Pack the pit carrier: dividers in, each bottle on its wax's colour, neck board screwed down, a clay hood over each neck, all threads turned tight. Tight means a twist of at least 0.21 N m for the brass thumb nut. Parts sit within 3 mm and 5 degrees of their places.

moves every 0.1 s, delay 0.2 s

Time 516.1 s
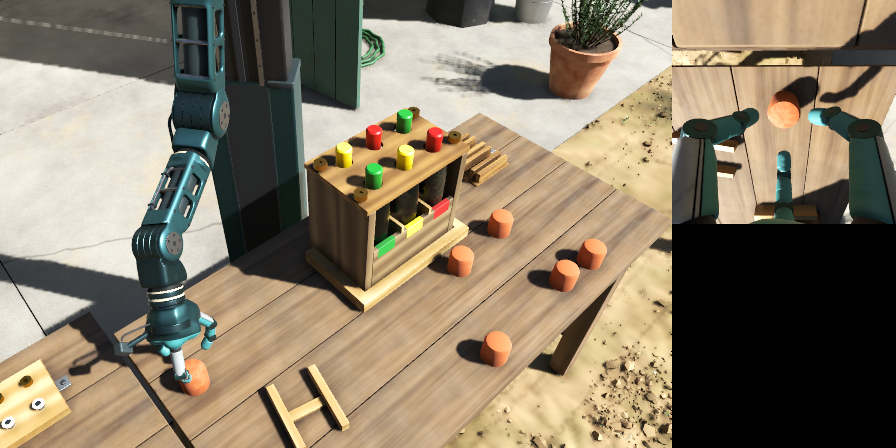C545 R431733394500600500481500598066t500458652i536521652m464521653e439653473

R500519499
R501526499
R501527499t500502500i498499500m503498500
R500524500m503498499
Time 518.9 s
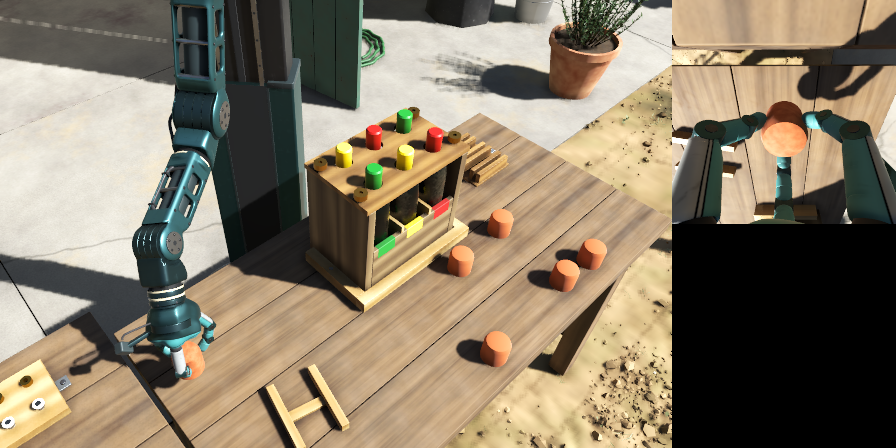C545 R431733394500600500481500598048t500469652i528516652m471517652e439653473

R512484505502495500500
R522477509505490501500
R531474514507486501500
R537471518508484500500
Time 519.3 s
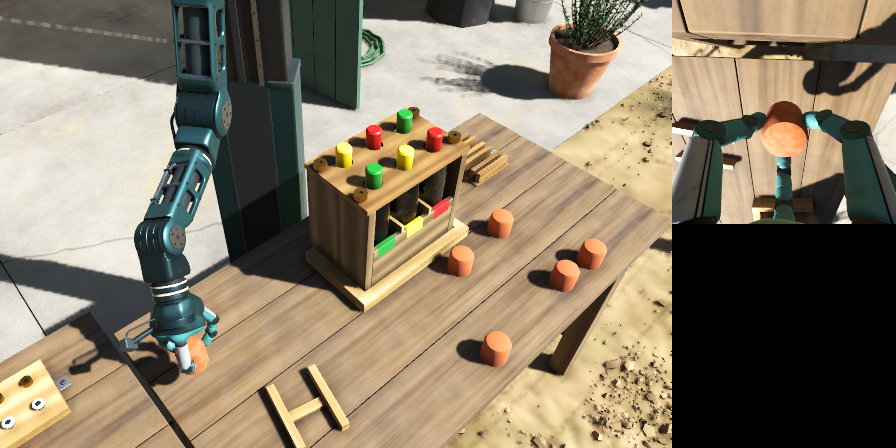C545 R436727396500600503474497596048t500469652i528516652m471517652e441654475

R539470521508483500500i486491495m513494496
R538467523506483500500m513494496
R536466525505484500500m513494496
R534464526504484500500m513494496
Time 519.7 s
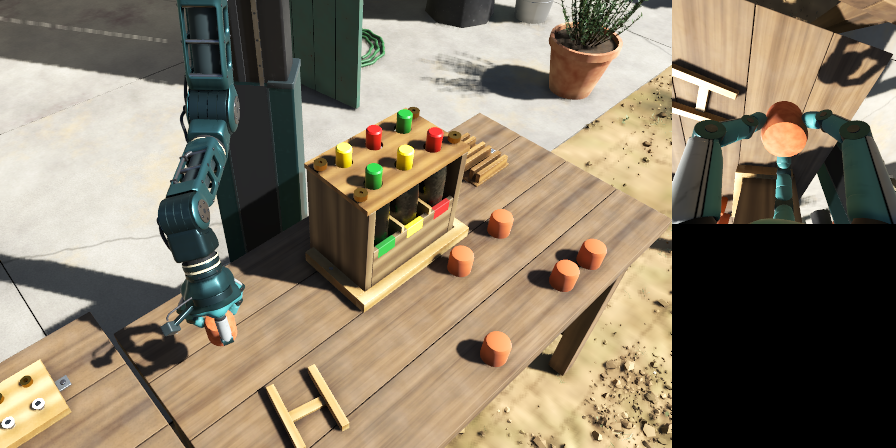C545 R452714405497599513452487587048t500469652i528516652m471517652e445655479

R532462527503485500500m513494495
R530461528501486499500m513494495
R529461529499486498500i486491494m513494495
R528462530498486498500i486491494m513495496
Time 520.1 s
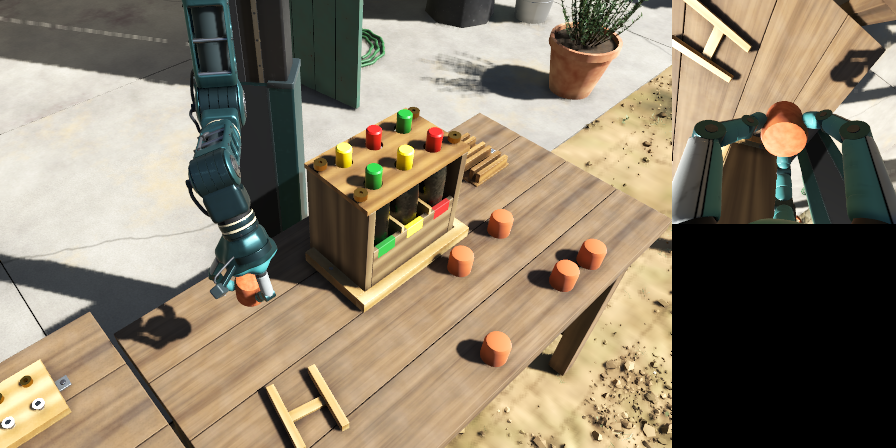C545 R465698416493599515434484574048t500469652i528516652m471517652e447656484

R528463532498485498500i486491494m513495496
R528464533498484497500i486491495m513495496
R528466534498484497500i486491495m513495496
R529470534498483497500i486491495m513495496
